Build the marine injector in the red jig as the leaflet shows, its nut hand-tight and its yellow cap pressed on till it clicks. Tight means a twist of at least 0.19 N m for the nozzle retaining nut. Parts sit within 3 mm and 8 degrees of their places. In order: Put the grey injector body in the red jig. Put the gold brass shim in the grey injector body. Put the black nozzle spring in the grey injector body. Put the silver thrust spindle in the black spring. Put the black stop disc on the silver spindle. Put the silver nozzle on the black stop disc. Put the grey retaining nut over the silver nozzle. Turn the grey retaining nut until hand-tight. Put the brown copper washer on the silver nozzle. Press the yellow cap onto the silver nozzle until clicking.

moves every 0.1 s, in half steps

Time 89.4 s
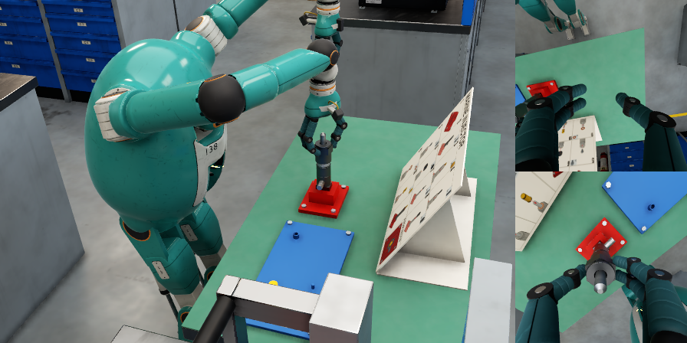C534 R524692566500600500406500465035t500473645i512524646m488525646e472630514 L534670636500600500557500582042t500530646i512471647m488470647e509621705

R500500500501608497500
R501500502501608497500
R500500500501610497500
R500500500500610496500
R502498499499608498500e494474511
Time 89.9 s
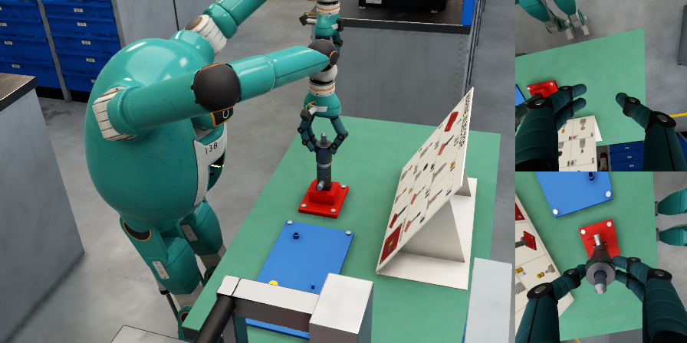C534 R524692566500600500422500563035t500473645i512524646m488525646e470625516 L534670636500600500557500582042t500530646i512471647m488470647e508620705

R502498499499608498500
R502498499500608496500
R501498497501604497500
R501500497499582498500
R500500500499556498500t500517494i500487496m500487496
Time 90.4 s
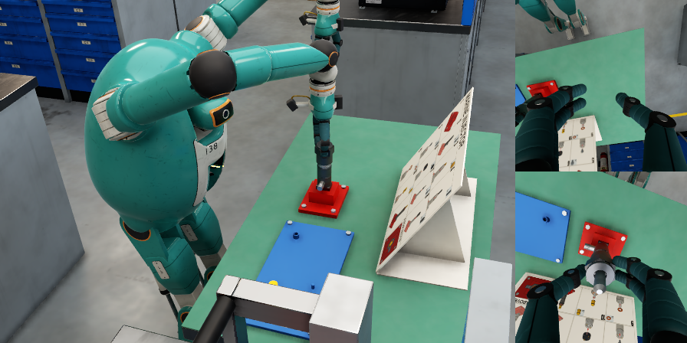C534 R524692566500600500506500600035t500473645i512524646m488525646e469619519 L534670636500600500557500582042t500530646i512471647m488470647e508621705

R500500500500528500500t500505499i500496499m500496499
R500500496498506501500t500499500i500501500m500501500
R501502497498494501500t500498500i500502500m500502500
R499502498498480501500t500497500i500503500m500503500
R499502498498442501500t500496500i500505500m500505500
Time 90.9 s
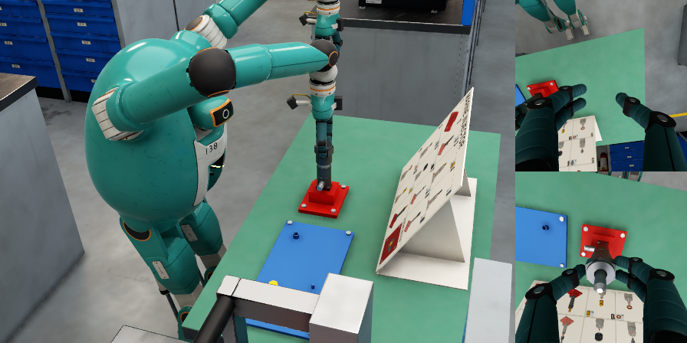C534 R524692566500600500511500599040t500470645i512528646m488527646e468619519 L534670636500600500557500582042t500530646i512471647m488470647e508621705

R502500499501408502500t500494500i500508500m500507500
R500500500501394502500i500508500
R500500500499392503500i500505500e503516492
R499500503499392503500i500501500
R499500503499392503500
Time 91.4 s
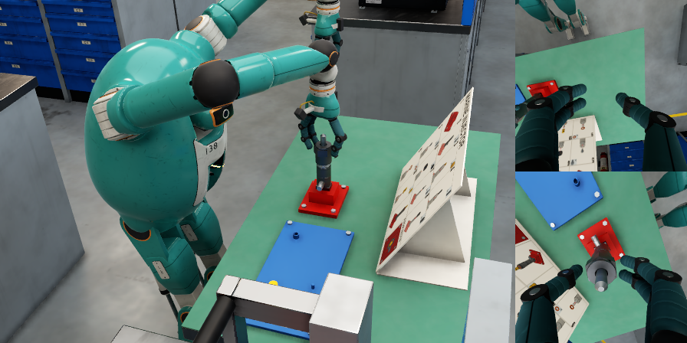C534 R524692566500600500425500566053t500464645i512535646m488534646e470624516 L534670636500600500557500582042t500530646i512471647m488470647e508620705

R500502500499392503500
R502500499501390502500
R500500500501390502500m500501500
R501500502498392501500
R501500502498392501500e504512498
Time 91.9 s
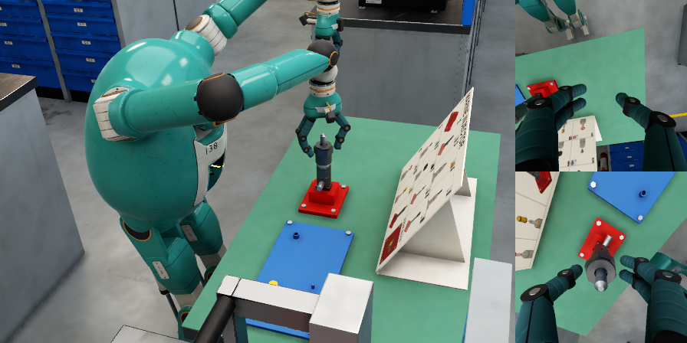C534 R524692565500600500405500468053t500464645i512535646m488534646e471630514 L534670636500600500557500582042t500530646i512471647m488470647e508620705

R501500502499392503500
R500500500499392503500
R500502500499392503500
R498500501499390503500
R500500500501390502500
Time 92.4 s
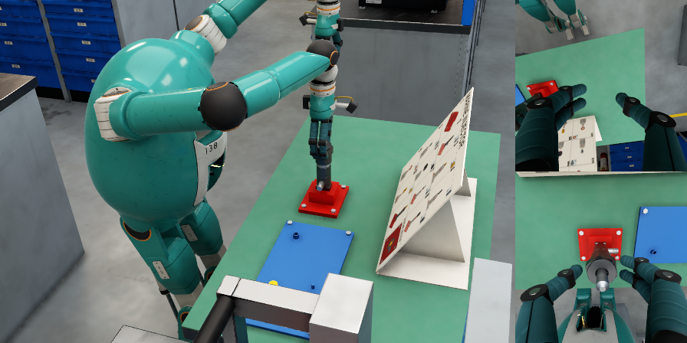C534 R524692566500600500480500402053t500464645i512535646m488535646e472634513 L534670636500600500557500582042t500530646i512471647m488470647e508620705

R500500500501392502500
R500500500499392503500e504508498
R500500500499392503500
R500500500499392503500
R500498500498392501500
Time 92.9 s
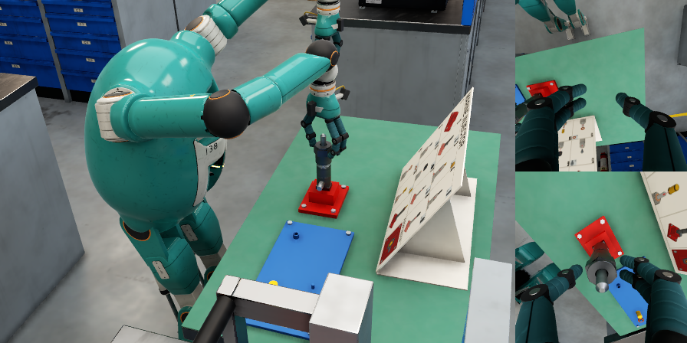C534 R524692566500600500574500432053t500464645i512535646m488535646e473638512 L534670636500600500557500582042t500530646i512471647m488470647e508621705

R500500500499392503500
R500500500499390503500
R500500500501396502500t500505500i500495500m500496500
R500500500501418502500
R500502500498444501500
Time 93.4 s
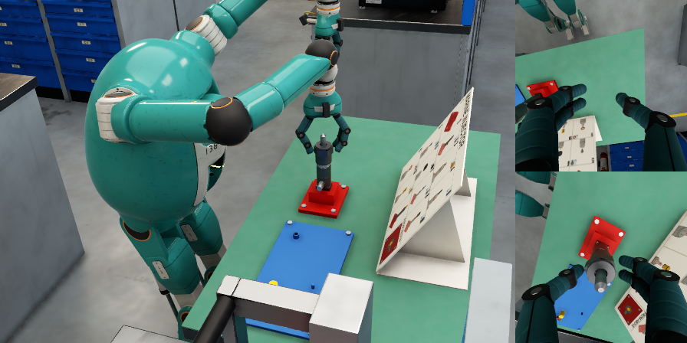C534 R524692565500600500598500521048t500467645i512532646m488532646e474642512 L534670636500600500557500582042t500530646i512471647m488470647e508621705

R501500502498470501500t500504500i500495500m500496500
Rt500504500i500495500m500496500
R500500500t500504500
Rt500499500i500496500m500496500
Rt500499500i500501500m500496500
hold
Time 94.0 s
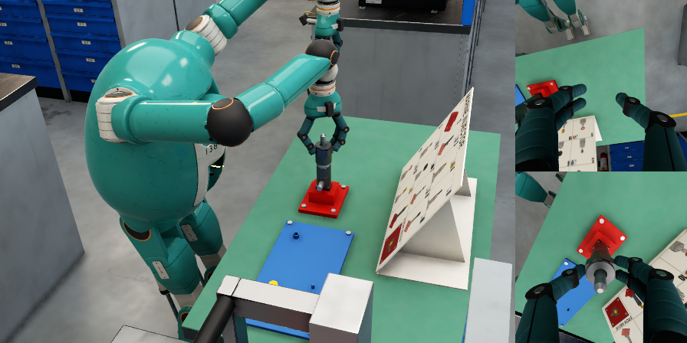C534 R524692566500600500594500534040t500470645i512527647m488527646e474642512 L534670636500600500557500582042t500530646i512471647m488470647e508621705

R500500500500502500500t500501500i500499500m500500501
R500500500502508499500t500511497i500491498m500493498
R500500500502522499500t500520494i500484496m500486496
R500500500500558500500t500525491i500481494m500481494e496486502
R500500500499592498500
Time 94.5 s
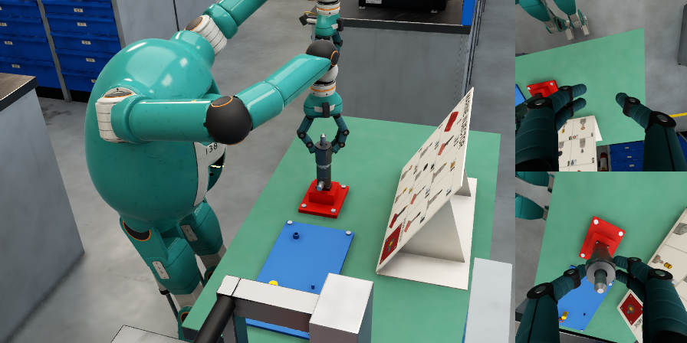C534 R524692566500600500600500502035t500473645i512525646m488526646e474641512 L534670636500600500557500582042t500530646i512471647m488470647e508620705

R500500500501606497500t500524491i500481494m500481494
R500500500501610497500
R498498501501610497500t500523492
R498498501501608497500
R500500500501608497500e496480502
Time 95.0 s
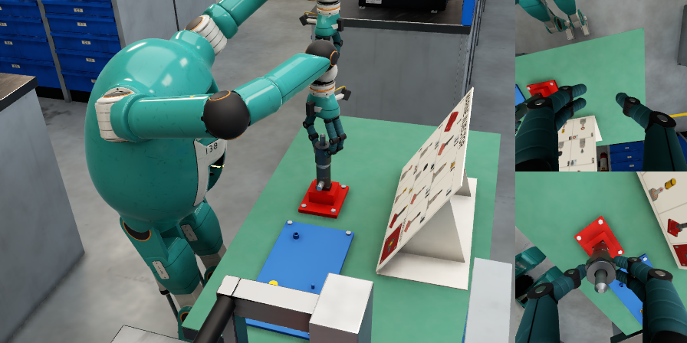C534 R524693566500600500553500415035t500473645i512525646m488526646e473638512 L534670636500600500557500582042t500530646i512471647m488470647e508620705

R500500500501610497500
R498498501502610499500
R498498501501608497500
R500500500499608498500
R500500500499608498500e494480507
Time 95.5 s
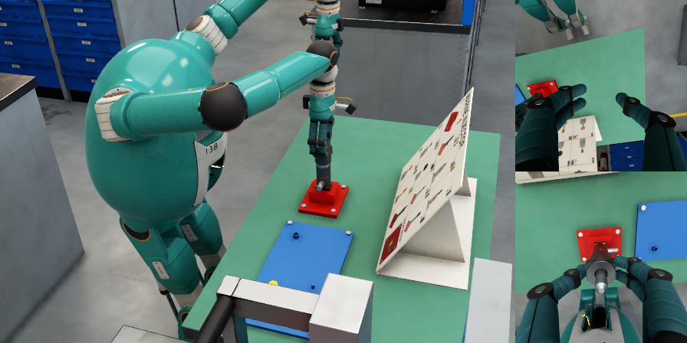C534 R524693565500600500454500411035t500473645i512525646m488526646e472634513 L534670636500600500557500582042t500530646i512471647m488470647e509621705

R501498502501608497500
R498498501501610497500
R500500500501610497500
R500498500501608497500
R500498500501608497500e495476509
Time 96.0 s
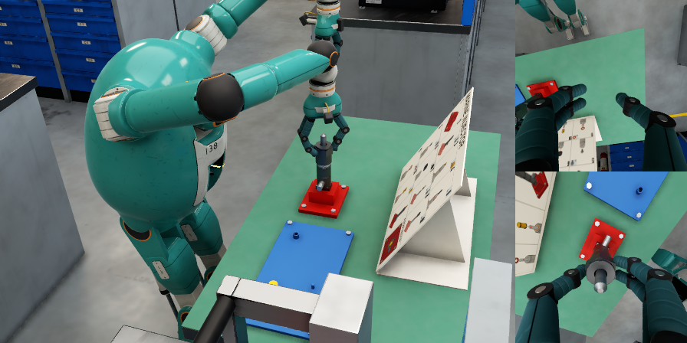C534 R524693566500600500400500495035t500473645i512525646m488525646e471629514 L534670636500600500557500582042t500530646i512471647m488470647e508620705

R500498500501610497500
R500498500501610497500
R500498500499608498500
R500498500499608498500
R502498499501610497500e492474512
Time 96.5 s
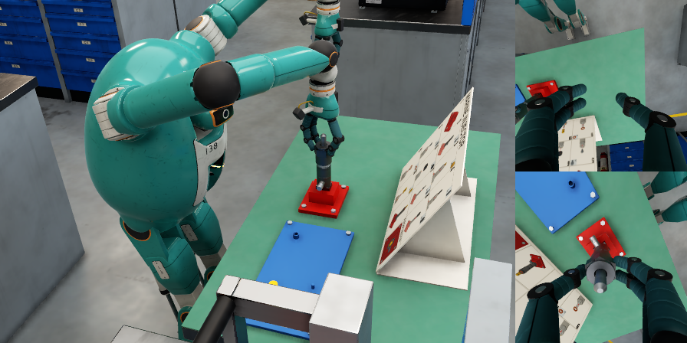C534 R524693566499600500445500584035t500473645i512525646m488525646e470624516 L534670636500600500557500582042t500530646i512471647m488470647e508620705

R502498499501610497500
R502498499499602498500
R501498497499580498500
R499498498499556498500t500517494i500486496m500487496
R499500498497528499500t500505499i500496499m500496499
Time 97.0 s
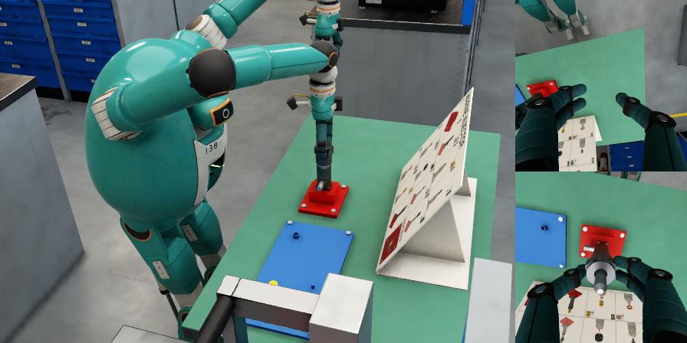C534 R524693566500600501517499599035t500473645i512525646m488526646e468619519 L534670636500600500557500582042t500530646i512471647m488470647e508620705

Rt500499500i500501500m500501500
R499500498500494500500t500498500i500502500m500502500
R501502497500480500500t500497500i500503500m500503500
R501502497499444503500t500496500i500505500m500504500
R500500500499408503500t500494500i500507500m500507500
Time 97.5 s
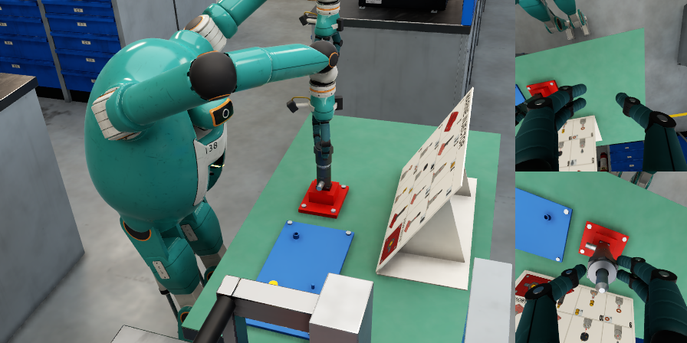C534 R524693565500600500487500599044t500469645i512531646m488530646e469620518 L534670636500600500557500582042t500530646i512471647m488470647e508620705

R498500501499394503500i500506500m500505500
R498500501499392503500t500496500i500504500
R501500502501390502500i500501500
R501500502501390502500
R500500500498392501500e504512494
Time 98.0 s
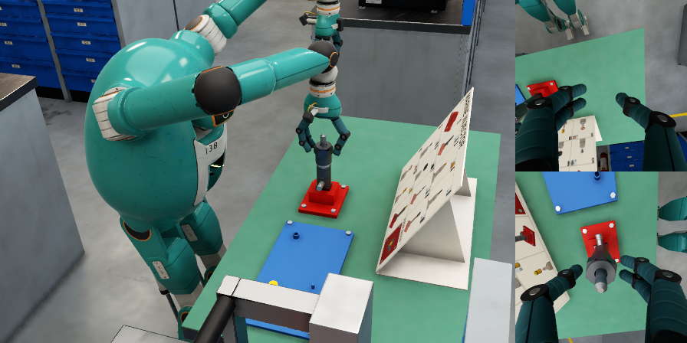C534 R524693566500600500408500539053t500464645i512535646m488534646e470626515 L534670636500600500557500582042t500530646i512471647m488470647e508620705

R500500500499392503500
R500500500499392503500
R501498502501392502500
R500500500501392502500
R500500500499390503500
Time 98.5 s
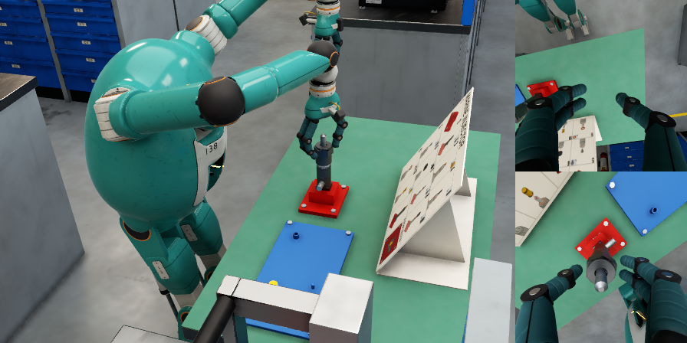C534 R524693565500600500419500441053t500464645i512535646m488534646e472631513 L534670636500600500557500582042t500530646i512471647m488470647e508621705

R498500501499390503500
R501500502501392502500e501510497
R500502500500392500500
R500500500498392501500
R500502500499392503500
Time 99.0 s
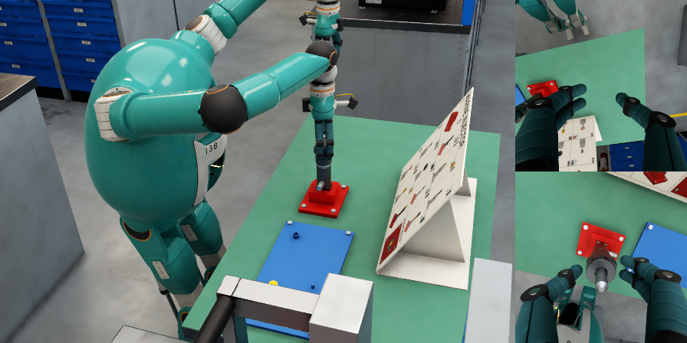C534 R524693565500600500510500401053t500464645i512535646m488534646e472635513 L534670636500600500557500582042t500530646i512471647m488470647e508620705

R501500502499390503500
R500500500499392503500
R500500500499392503500
R500498500501392502500
R500500500501392502500
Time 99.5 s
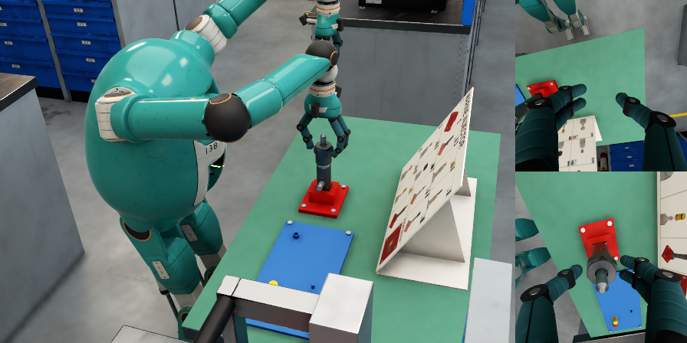C534 R524693565500600500591500458053t500464645i512535646m488534646e473640512 L534670636500600500557500582042t500530646i512471647m488470647e508620705

R500500500499390503500e502506499
R500500500498396501500t500505500i500495500m500495500
R500500500498418501500
R500500500501444502500i500495500
R500500500501470502500t500504500i500495500m500496500
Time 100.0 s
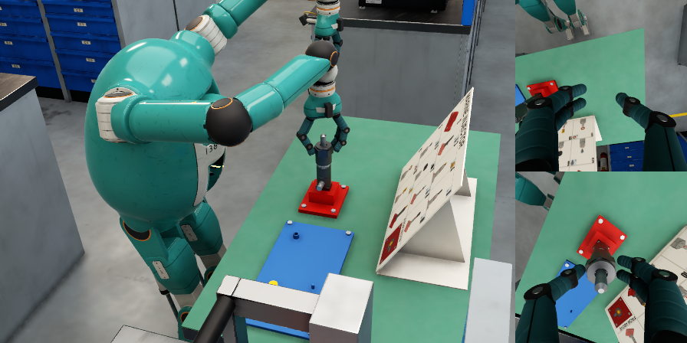C534 R524693565500600500595500532044t500469645i512531646m488530646e474642512 L534670636500600500557500582042t500530646i512471647m488470647e508620705

Rt500504500i500495500m500496500
Rt500504500i500495500m500496500
Rt500504500i500495500m500496500
Rt500501500i500499500m500499500
Rt500510497i500493498m500493498
R500500500500502500500t500519494i500486496m500485496
R500500500500508500500t500525491i500481494m500481494
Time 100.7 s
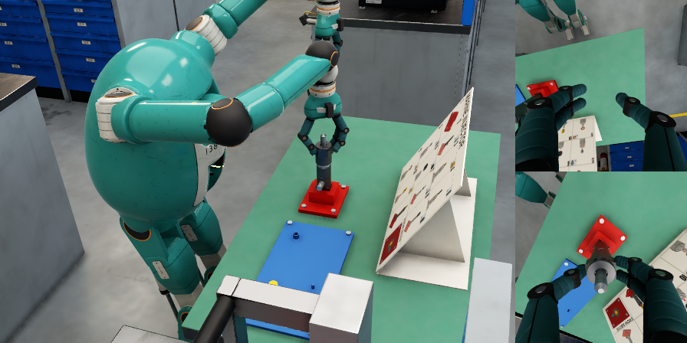C534 R524693565500600500595500533036t500473645i512526646m488527646e474642512 L534670636500600500557500582042t500530646i512471647m488470647e508620705

R500500500499522498500t500523491
R500500500499558498500t500524491i500481494m500480494
R500500500501592497500
R500500500501606497500
R500500500502610499500e496482502
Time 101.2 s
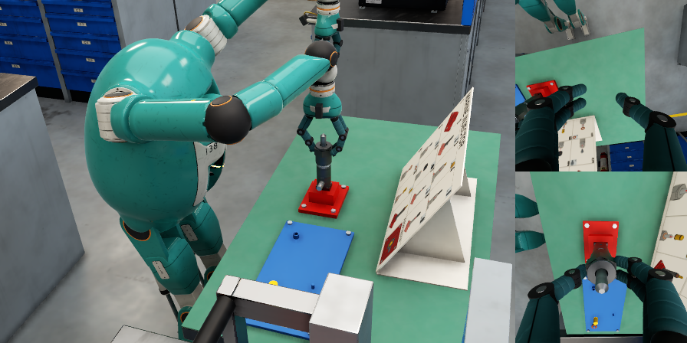C534 R524693565500600500593500462035t500474645i512526646m488526646e474641512 L534670636500600500557500582042t500530646i512471647m488470647e508620705

R500498500501610497500
R500498500501608497500
R500500500501608497500
R500498500499610498500
R500498500499610498500e495480504
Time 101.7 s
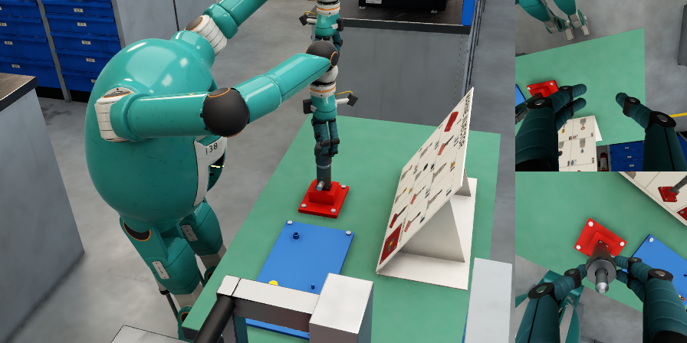C534 R524693566499600500514500401035t500474645i512526646m488526646e473637512 L534670636500600500557500582042t500530646i512471647m488470647e508621705

R500500500501608497500
R500498500501608497500
R497498499499610498500
R500498500499610498500
R500498500499608498500e494478507
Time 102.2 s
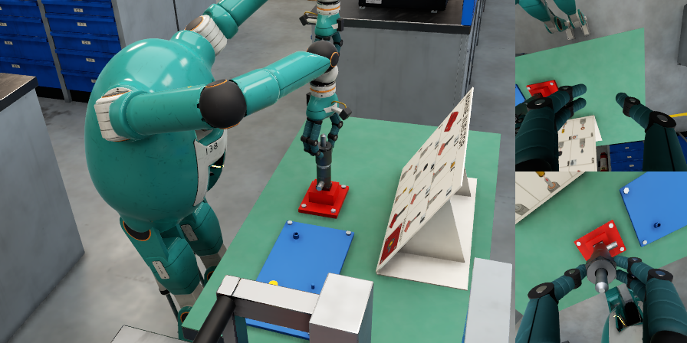C534 R524693566500600500422500438035t500474645i512526646m488526646e472633513 L534670636500600500557500582042t500530646i512471647m488470647e508621705

R497498499501608497500
R497498499501610497500
R500498500499610498500
R500498500499608498500
R500498500501608497500e493474510
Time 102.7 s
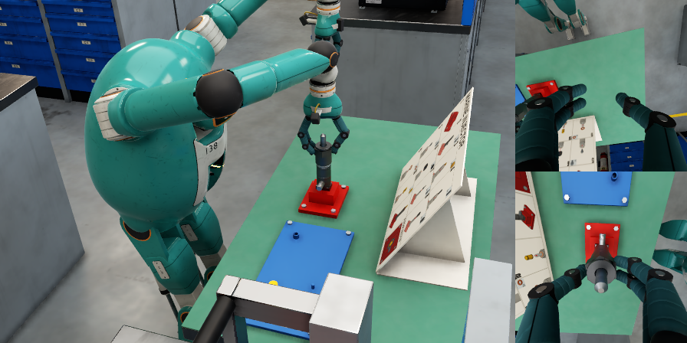C534 R524693566500600500407500536035t500474645i512526646m488526646e471628515 L534670636500600500557500582042t500530646i512471647m488470647e508620705

R499498498501608497500
R499498498499608498500
R499498498499610498500
R500498500499610498500
R499498498499604498500
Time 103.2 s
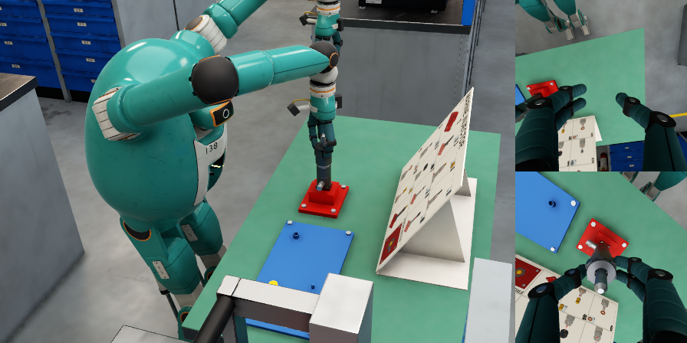C534 R524693566499600500483500599035t500474645i512526646m488526646e469622517 L534670636500600500557500582042t500530646i512471647m488470647e508620705

R499498498499582498500
R499498498499554498500t500517494i500486496m500486496
R499498498499526498500t500505499i500496499m500496499
R499500498t500499500i500501500m500501500
R499500498498496501500t500498500i500502500m500502500
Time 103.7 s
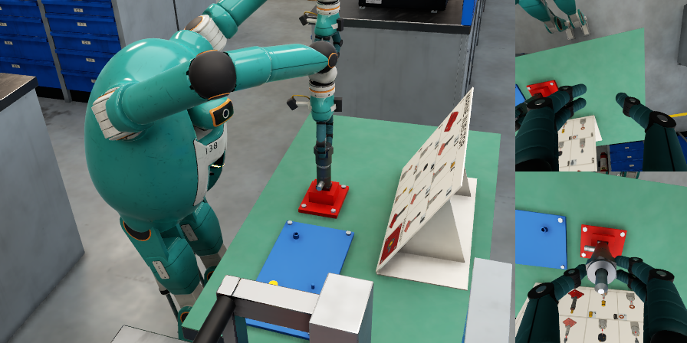C534 R524693566500600500517500598038t500473645i512528647m488528646e468619518 L534670636500600500557500582042t500530646i512471647m488470647e508620705

R499500498498480501500t500497500i500503500m500503500
R500502500499442503500t500495500i500504500m500503500
R500502500499408503500t500493500i500507500m500506500e505514491
R500500500501394502500
R501498502501392502500t500496500i500503500
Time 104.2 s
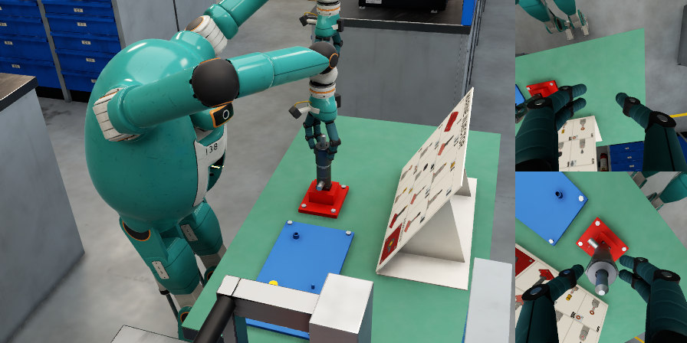C534 R524693565500600500448500586052t500466645i512535647m488534646e470623517 L534671636500600500557500582042t500530646i512471647m488470647e509621705

R501498502499390503500
R500502500499390503500
R500500500499392503500
R500500500501392502500
R501500502501392502500e502514495
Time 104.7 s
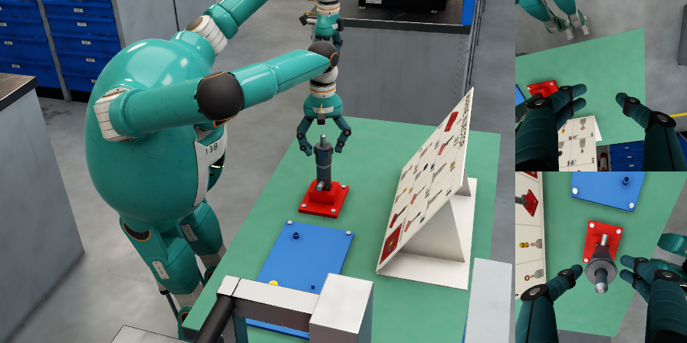C534 R524693565500600500400500499053t500464645i512535647m488535646e471629514 L534670636500600500557500582042t500530646i512471647m488470647e509621705

R498500501498392501500
R498500501498392501500
R500502500499392503500
R502500499499390503500
R501500502501390502500
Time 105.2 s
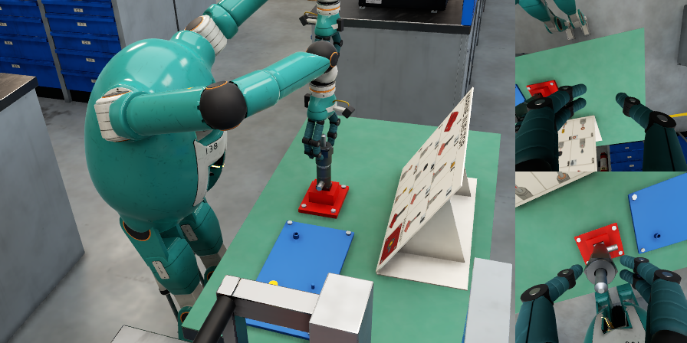C534 R524693565500600500451500413053t500464645i512535647m488535646e472633513 L534670636500600500557500582042t500530646i512471647m488470647e509621705

R499500503501392502500
R500500500499392503500e502508499
R500500500499392503500
R500498500499392503500
R500500500499392503500
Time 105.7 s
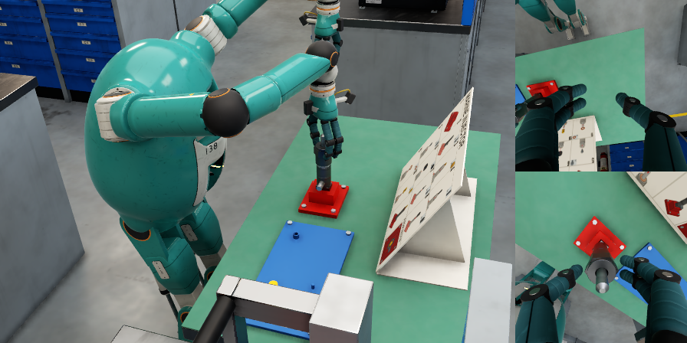C534 R524693565500600500549500413053t500464645i512535647m488535646e473637512 L534670636500600500557500582042t500530646i512471647m488470647e508621705

R500500500501392502500
R500500500501390502500
R500500500498390501500
R500500500498392501500
R501500502499398503500t500505500i500495500m500495500
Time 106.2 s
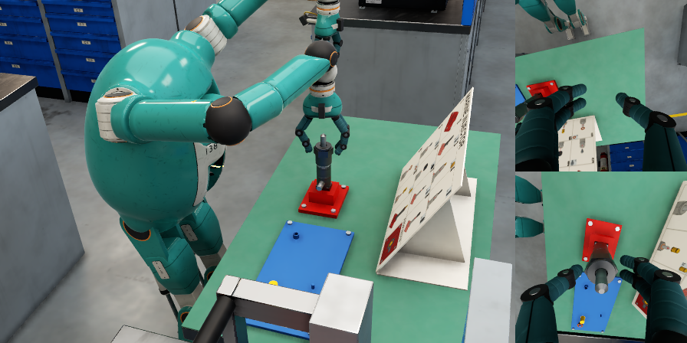C534 R524693565500600500600500498053t500465645i512535647m488535646e474641512 L534670636500600500557500582042t500530646i512471647m488470647e508621705

R500502500499418503500e500504500
R500500500501442502500i500495500
R500498500500470500500t500504500i500495500m500495500
Rt500504500i500495500m500495500
Rt500504500i500495500
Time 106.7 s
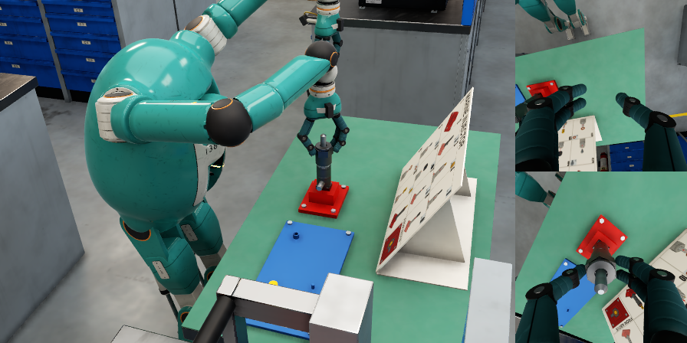C534 R524693565500600500594500534039t500471645i512527647m488528647e474642512 L534670636500600500557500582042t500530646i512471647m488470647e508620705

Rt500504500i500495500m500495500
Rt500501500i500499500m500499500
Rt500510497i500493498m500493498
R500500500500506500500t500519494i500486496m500486496
R500500500500524500500t500525491i500481494m500481494
R500500500500548500500
R500500500501574497500t500524491i500480494m500480494
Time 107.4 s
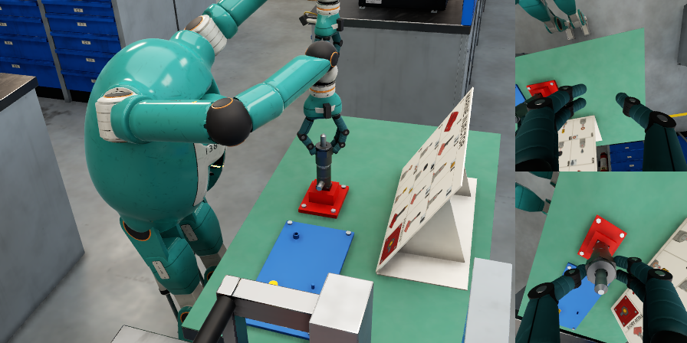C534 R524693565500600500599500515035t500474645i512525646m488526646e474642512 L534670636500600500557500582042t500530646i512471647m488470647e508620705

R500500500501592497500
R500500500502600499500
R500500500501602497500e496482502
R500498500501600497500
R500498500501600497500
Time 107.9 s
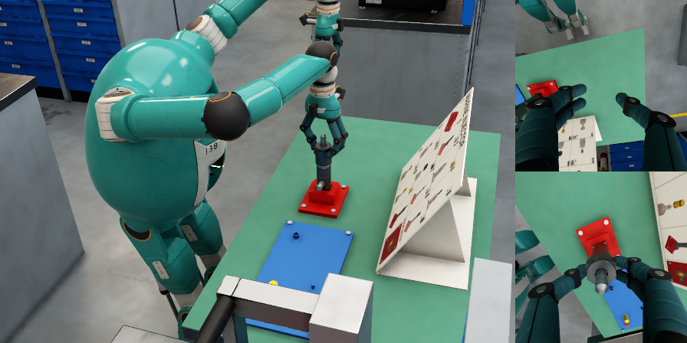C534 R524693566500600500572500430035t500474645i512525647m488526646e473639512 L534670636500600500557500582042t500530646i512471647m488470647e508620705

R500500500499602498500
R500500500499602498500
R500498500501600497500
R499498498501600497500e495480502
R498498501501600497500
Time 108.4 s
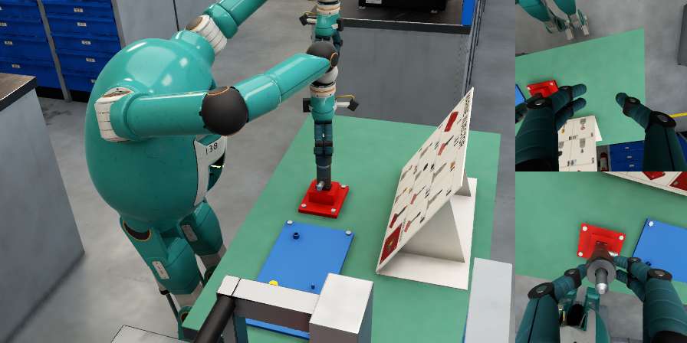C534 R524693565500600500484500401035t500474645i512525647m488526646e472635513 L534670636500600500557500582042t500530646i512471647m488470647e508620705

R498498501499602498500
R500498500499602498500
R500498500499600498500
R500498500501600497500
R500498500501602497500e493478505
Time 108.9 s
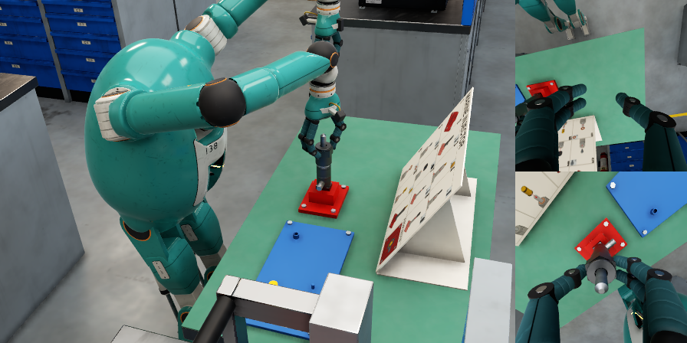C534 R524693565500600500410500457035t500474645i512525647m488526646e472632513 L534670636500600500557500582042t500530646i512471647m488470647e508620705

R498498501501602497500
R500498500501600497500
R500498500499600498500
R500498500499602498500
R499498498501602497500e494478507
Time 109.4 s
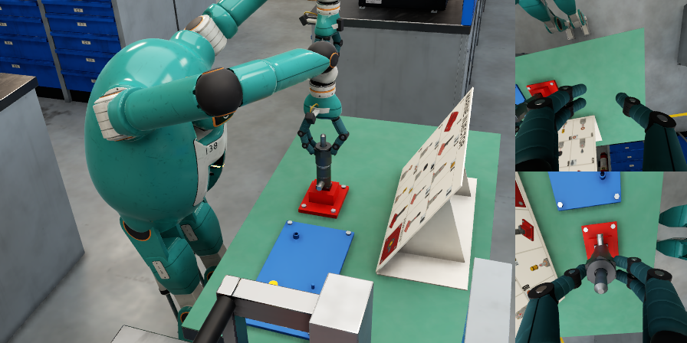C534 R524693566500600500413500550035t500474645i512525647m488526646e471627515 L534670636500600500557500582042t500530646i512471647m488470647e508620705

R499498498501600497500
R499498498499600498500
R499498498499596498500
R499498498499578498500
R499498498499558498500
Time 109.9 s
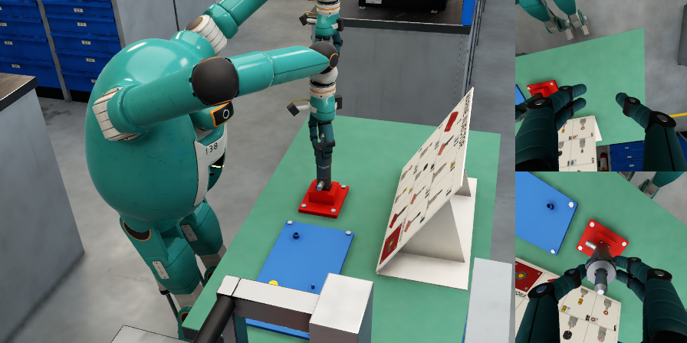C534 R524693566500600501484499599035t500474645i512525647m488526646e469622517 L534670636500600500557500582042t500530646i512471647m488470647e508621705

R499498498499542498500
R499498498497530499500
R499498498498524501500
R499498498500518500500e496490506
R499498498499516498500
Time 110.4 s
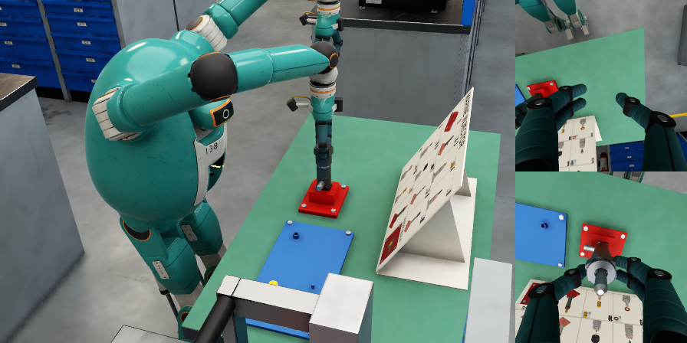C534 R524693566500600501512499599035t500474645i512525647m488527646e469620518 L534670636500600500557500582042t500530646i512471647m488470647e508620705

R499498498497514499500
R497498499498508501500
R497498499
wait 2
Rt500517495i500486496m500487497
Rt500505499i500496499m500496499
Rt500499500i500501500m500501500
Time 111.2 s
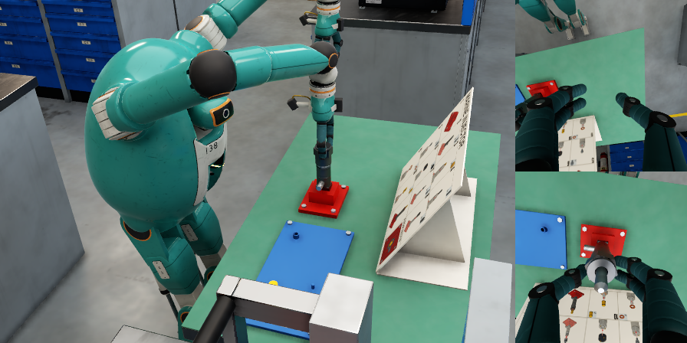C534 R525693566500600500518500598035t500473645i512526647m488526646e468619519 L534670636500600500557500582042t500530646i512471647m488470647e508620705

Rt500498500i500502500m500502500
Rt500497500i500503500m500503500
Rt500496500i500505500m500504500
Rt500492500i500508500m500508500
Rt500494500i500506500m500508500
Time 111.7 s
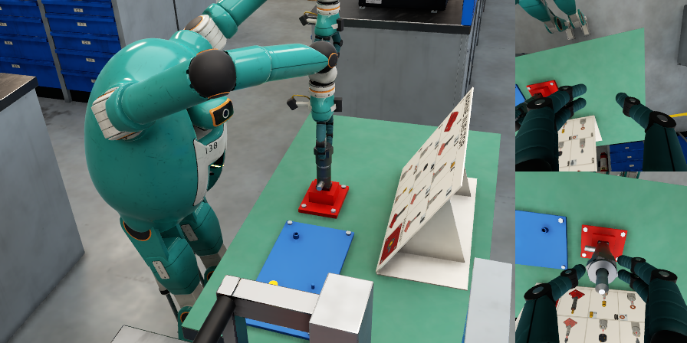C534 R524693566500600500518500598049t500467645i512533647m488533647e468619519 L534670636500600500557500582042t500530646i512471647m488470647e508620705

Rm500505500
Rt500498500m500501500
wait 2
R500486500m500499500
R500472500
R500450500
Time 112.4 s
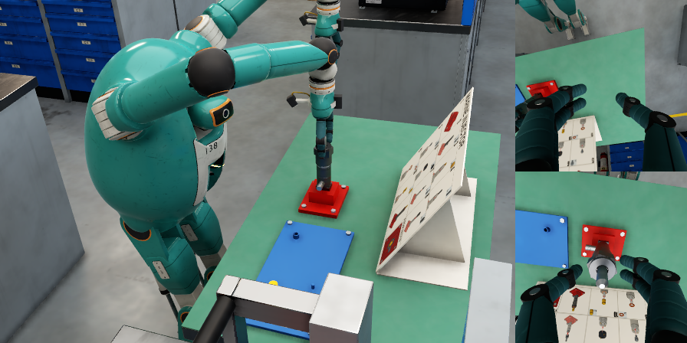C534 R524690566500600500518500598054t500464645i512535647m488535647e468618519 L534670636500600500557500582042t500530646i512471647m488470647e508620705

R500434500
R498436495
R493452484
R481470458500498500500
R472488431501494502500t500504500i500496500m500496500
